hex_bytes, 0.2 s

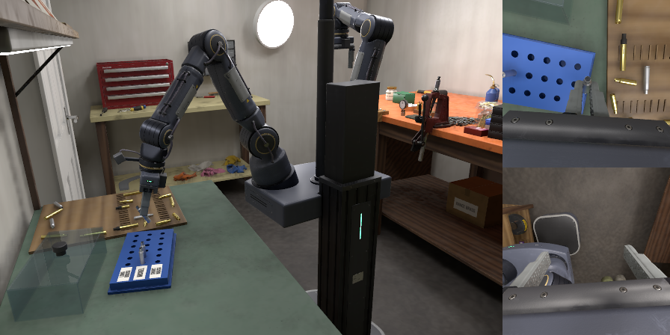R 378 139 1770, 0 100 0, 88 0 48, 110. L -318 453 1022, -25 97 -5, -24 -1 97, 10. Base. Camera 547, -1 31 95, 100 4 0

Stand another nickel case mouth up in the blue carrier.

8008008008008008000007E96297F2817A2F7D5FFC800800800
